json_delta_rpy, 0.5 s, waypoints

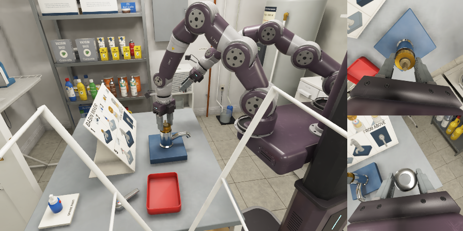R 554 250 227, 31 58 -75, 88 -47 0, 54. L 345 429 145, 1 0 -100, 43 -90 0, 49. Base. Camera -393 651 643, 81 -29 -50, -35 -94 -3

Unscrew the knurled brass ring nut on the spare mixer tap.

{"right": {"position": {"x": 0.0, "y": -0.5, "z": 0.3}, "grip": 0.47}, "left": {"position": {"x": 0.0, "y": -1.1, "z": -0.3}, "rotation": {"roll": -0.1, "pitch": 0.1, "yaw": -0.4}, "grip": 0.66}}
